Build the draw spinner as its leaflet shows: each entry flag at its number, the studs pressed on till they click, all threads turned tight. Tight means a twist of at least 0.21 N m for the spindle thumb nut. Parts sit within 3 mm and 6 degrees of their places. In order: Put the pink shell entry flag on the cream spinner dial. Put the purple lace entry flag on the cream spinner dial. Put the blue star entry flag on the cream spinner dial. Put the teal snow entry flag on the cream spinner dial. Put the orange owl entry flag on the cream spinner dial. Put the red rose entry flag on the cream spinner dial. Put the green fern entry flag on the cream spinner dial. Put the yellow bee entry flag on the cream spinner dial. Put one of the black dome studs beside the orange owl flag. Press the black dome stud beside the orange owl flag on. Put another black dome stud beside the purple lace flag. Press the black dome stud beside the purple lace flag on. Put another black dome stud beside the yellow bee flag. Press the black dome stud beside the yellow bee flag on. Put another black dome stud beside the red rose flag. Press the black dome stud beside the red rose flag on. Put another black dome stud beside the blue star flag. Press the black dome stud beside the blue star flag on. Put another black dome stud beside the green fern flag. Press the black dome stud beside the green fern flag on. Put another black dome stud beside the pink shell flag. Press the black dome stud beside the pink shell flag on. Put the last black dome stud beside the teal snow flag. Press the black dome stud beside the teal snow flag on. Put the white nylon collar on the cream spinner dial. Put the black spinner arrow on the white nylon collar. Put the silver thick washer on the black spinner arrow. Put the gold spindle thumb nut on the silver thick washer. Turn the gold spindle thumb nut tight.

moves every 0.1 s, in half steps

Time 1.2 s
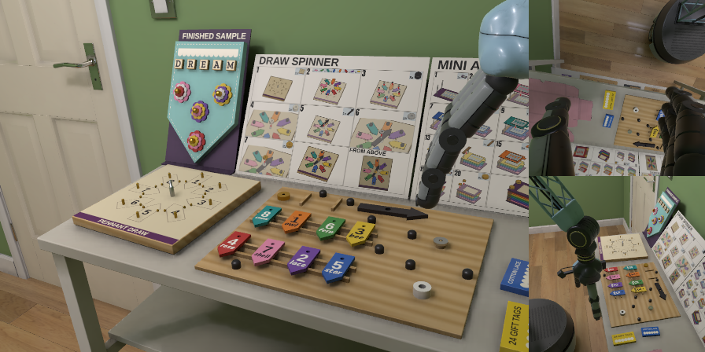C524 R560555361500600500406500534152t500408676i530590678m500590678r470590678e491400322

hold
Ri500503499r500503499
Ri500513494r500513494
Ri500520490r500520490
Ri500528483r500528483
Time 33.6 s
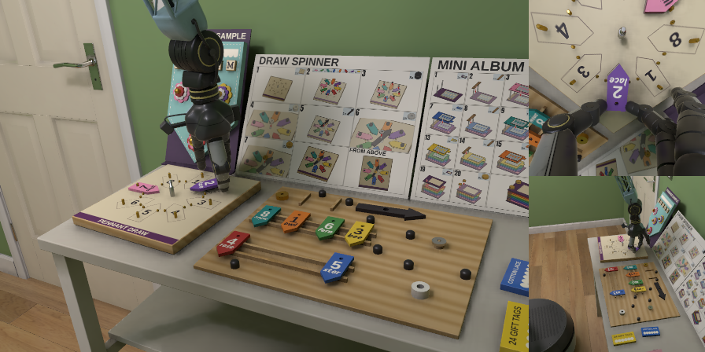C524 R465611506505600504474498596030t500472675i530598675m500525678r470595676e428439462

hold
hold
hold
hold
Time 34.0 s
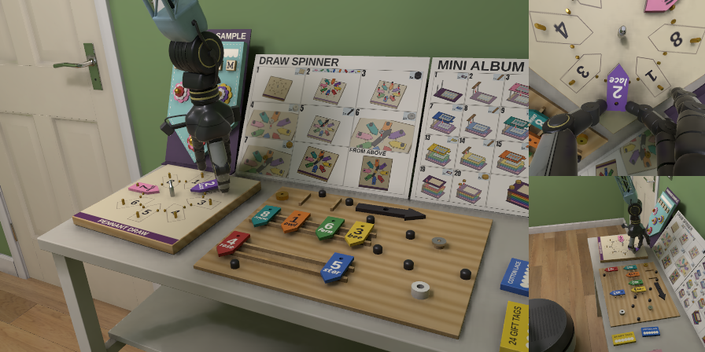C524 R465612506505600504474498596030t500472676i530598675m500525678r470595676e428439462

hold
R498502499502500494500
R496504499504500489500t500504499i500499500m500495499
Rt500501500m500498500
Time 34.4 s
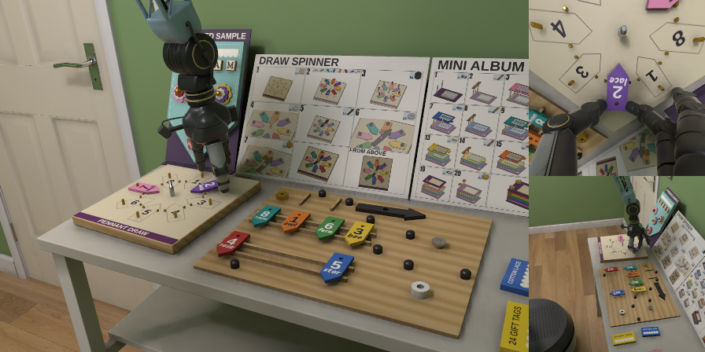C524 R465612506510599505474497596030t500472675i530597676m500525678r470595676e425439464

Rt500499500i500501500m500501500
Ri500501500
Rt500498500
R500502500m500501499
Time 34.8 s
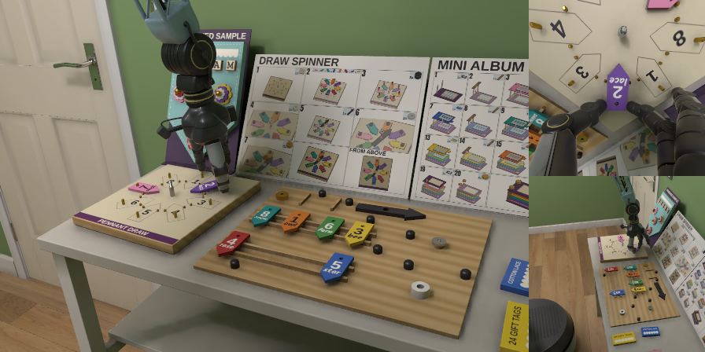C524 R465612506510599505474498596032t500471675i530598676m500526678r470595676e424439464

Rt500496500m500503499
Rt500495500m500503500
hold
Rt500495501
hold
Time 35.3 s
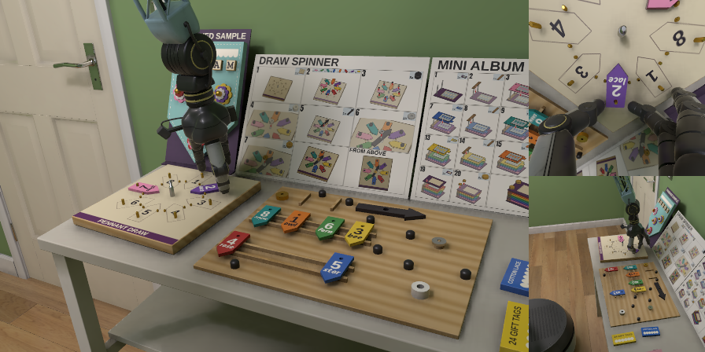C524 R465612506510599505474498596039t500467675i530598676m500529678r470595676e424439464

R501500498
R501498498
R503486499
R506474496500498500500
R523458482499488502500t500501500i500512493m500501500r500513493
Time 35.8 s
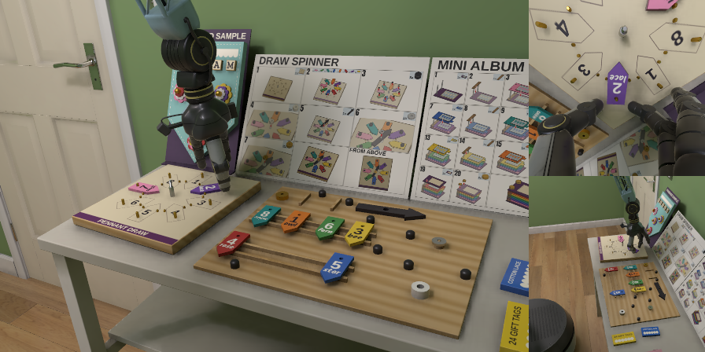C524 R466609505510599505473498596041t500465676i530598676m500529678r470595676e424436463

R541452465499478502500t500502500i500519488r500520489
R565458447499466504500i500520487m500502500r500520488
R576474434496458505500i500514490r500516489
R586488427496454507500i500509493r500511492
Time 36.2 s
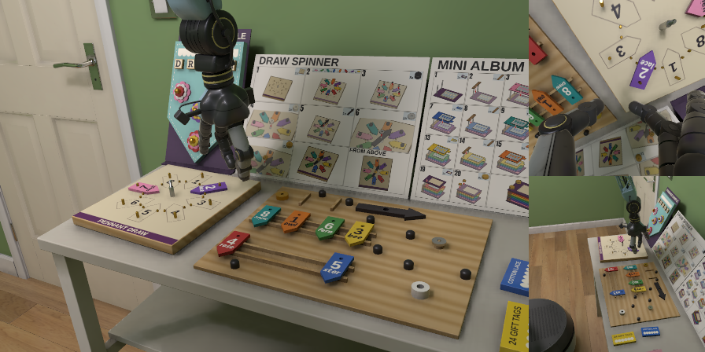C524 R478601495507600506451498587041t500466676i530619662m500531678r470617663e441427453

R590496424496452507500i500505495r500507494
R592502422496452507500r500503497
R593510421494452506500i500504496r500502498e596516424
R583522430494456504500i500505496r500505496e579530437
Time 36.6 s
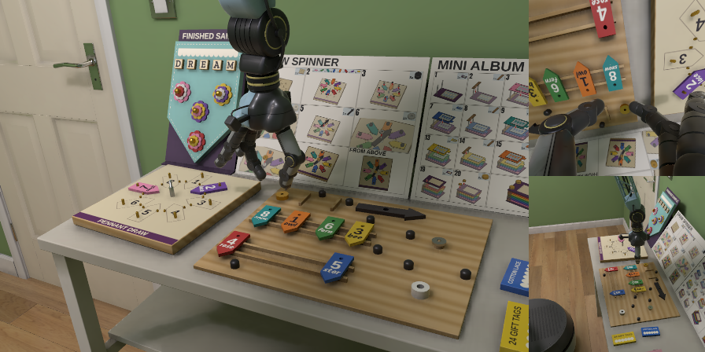C524 R497601479500600504423498564041t500467676i530620661m500531678r470621661e465428437

R566536444497464503500e561542453
R543542464497476501500r500503497e541544469
R520536483e521536488
R506522496500498500500e504520501
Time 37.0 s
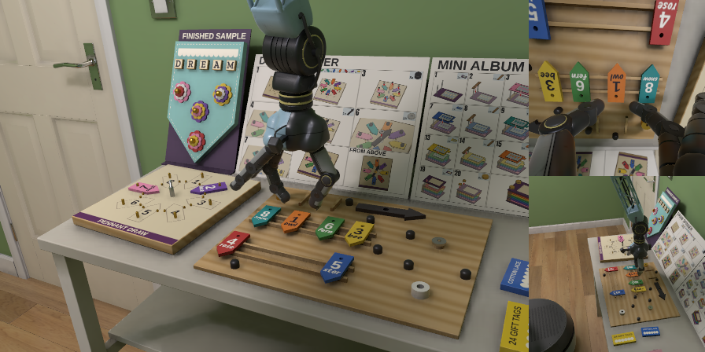C524 R507609471497600501412497548041t500467676i530625657m500531678r470625657e475436429

R500508500e499508504
Re499502502
R500500500
hold
